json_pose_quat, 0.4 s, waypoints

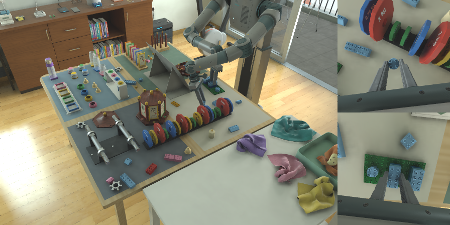R 461 142 826, 0 0 -100, -8 -100 0, 31. L 702 323 857, -21 31 -93, 84 54 -1, 30. Base. Camera 1712 1480 2024, -41 -65 -64, -84 54 0
{"right": {"position": [0.461, 0.142, 0.826], "rotation": [0.002, 0.999, -0.040, 0.002], "gripper": 0.031}, "left": {"position": [0.702, 0.323, 0.857], "rotation": [0.168, -0.469, -0.863, -0.087], "gripper": 0.030}, "base": [0.000, 0.000, 0.000]}

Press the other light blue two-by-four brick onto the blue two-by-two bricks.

{"right": {"position": [0.461, 0.142, 0.822], "rotation": [0.000, 0.999, -0.036, -0.002], "gripper": 0.021}, "left": {"position": [0.703, 0.323, 0.856], "rotation": [0.169, -0.471, -0.861, -0.093], "gripper": 0.000}, "base": [0.000, 0.000, -0.001]}
